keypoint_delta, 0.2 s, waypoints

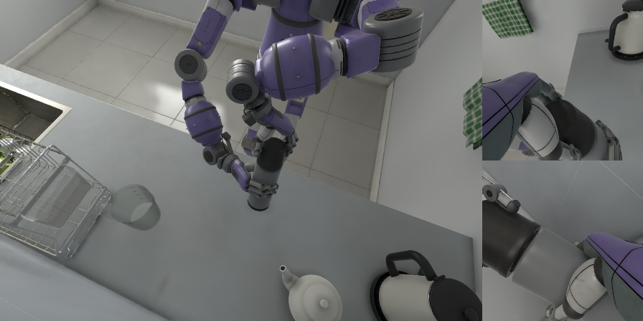R 116 671 306, 100 -1 -9, -9 -28 -96, 47, tips 15 13 125, 21 79 124, 4 71 125, -13 76 122. L 98 561 335, -9 96 -27, -98 -14 -15, 65, tips 15 -8 125, 21 -87 125, 4 -89 125, -13 -82 121. Camera 835, 2 88 48, 100 -2 0

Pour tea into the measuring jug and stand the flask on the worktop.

R501499502499496479499504507t502547489i500470494m501482493r501490498 L501500501517500493484500504t506440477i499540491m501522496r500508499
